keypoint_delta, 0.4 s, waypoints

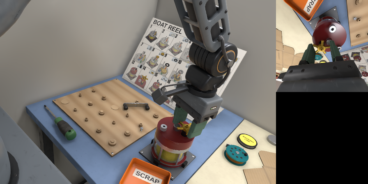R 174 330 412, 0 100 0, -52 0 85, 45. Base. Camera 455, 8 52 85, 99 -15 0

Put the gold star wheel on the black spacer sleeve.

R500501500450500499552500501 B500500500
